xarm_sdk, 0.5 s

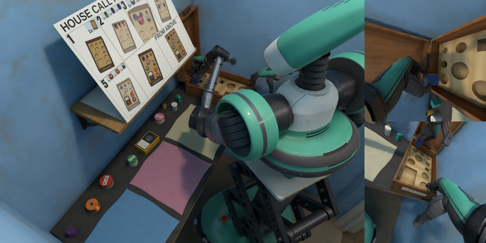R 379 -181 114, -1 0 -100, 94 34 -1, 96, tips 15 -12 123, 21 106 124, 4 106 125, -13 107 122, -28 104 102. L 613 52 113, 7 45 -89, -98 18 1, 17, tips 14 -24 124, 15 -67 125, 6 -45 63, -10 -43 56, -22 -42 51. Base. Camera -273 527 912, 60 -26 -76, -42 -91 -3
right.set_servo_cartesian([378.8, -181.2, 113.7, -179.6, -0.1, 110.1])
right.set_gripper_position(850)
right.move_thumb(15.0, -12.1, 123.1)
right.move_index(21.1, 105.7, 124.2)
right.move_middle(3.9, 106.3, 125.3)
right.move_ring(-12.5, 106.7, 121.6)
right.move_little(-28.1, 104.4, 102.2)
left.set_servo_cartesian([612.5, 52.2, 113.3, 179.1, 27.0, -100.9])
left.set_gripper_position(152)
left.move_thumb(13.9, -24.0, 123.7)
left.move_index(15.1, -67.5, 125.1)
left.move_middle(6.4, -44.8, 63.2)
left.move_ring(-10.2, -43.1, 56.2)
left.move_little(-21.9, -41.5, 50.7)
base.move(0.0, 0.0, 0.0)

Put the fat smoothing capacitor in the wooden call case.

right.set_servo_cartesian([378.6, -181.1, 113.8, -179.6, 0.0, 110.1])
right.move_thumb(14.9, -12.0, 123.1)
left.set_servo_cartesian([613.9, 49.3, 82.4, 178.1, 26.7, -101.3])
left.set_gripper_position(16)
left.move_thumb(15.3, -43.1, 118.7)
left.move_index(18.6, -46.8, 118.5)
left.move_middle(6.4, -44.8, 63.1)
left.move_ring(-10.5, -42.5, 55.8)
left.move_little(-21.5, -41.5, 50.7)
base.move(0.2, -0.1, 0.0)
